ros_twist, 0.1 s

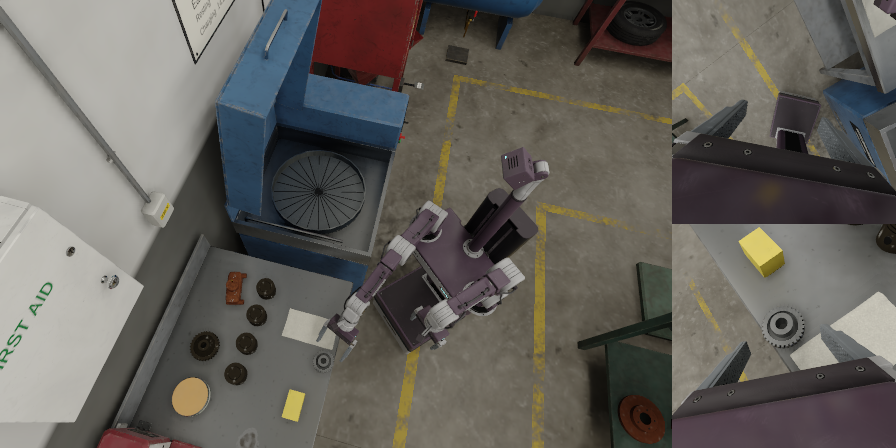R 687 45 939, 55 22 -81, 35 -94 -1, 109. L 389 188 1126, 0 0 -100, 0 -100 0, 110. Camera 843 255 2526, -25 -38 -89, -86 51 3

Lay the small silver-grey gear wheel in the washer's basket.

right_twist: {linear: {x: 0.021, y: 0.008, z: -0.026}, angular: {x: 0.02, y: -0.12, z: 0.00}}
right_gripper: {position: 0.109}
left_twist: {linear: {x: 0.000, y: 0.000, z: 0.000}, angular: {x: 0.00, y: 0.00, z: 0.00}}
left_gripper: {position: 0.110}
